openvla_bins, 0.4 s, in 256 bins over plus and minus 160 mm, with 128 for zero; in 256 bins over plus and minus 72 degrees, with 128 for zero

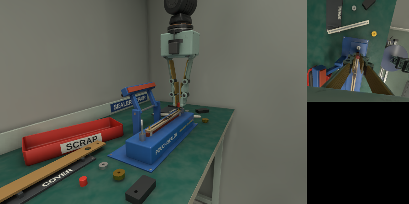R 100 -8 634, 3 97 23, 85 10 -52, 15. Camera 257, -3 -97 -23

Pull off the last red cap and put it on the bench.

166 146 109 128 128 128 0
